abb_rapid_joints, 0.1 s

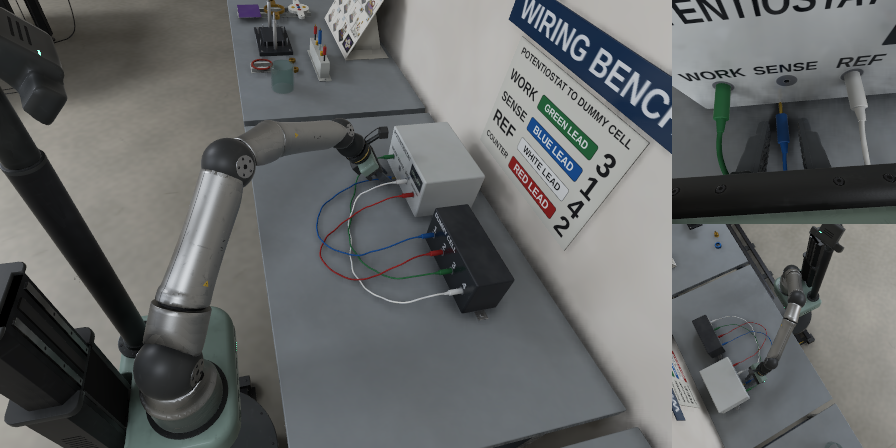R joints -65 49 -29 69 -15 38 60, 608 487 17, 67 1 -74, 1 -100 0, 28. Torso joints 365. Base. Camera 222 -343 796, 19 64 -74, 97 -22 7
MoveAbsJ [-65.2,49.1,-29.3,69.2,-15.2,37.7,60.3], vmax, fine, tool0;
g_MoveTo 28.0;
Set_torso [364.8];
Set_base [0.0,0.0,0.0];

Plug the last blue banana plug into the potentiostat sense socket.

g_MoveTo 0.0;
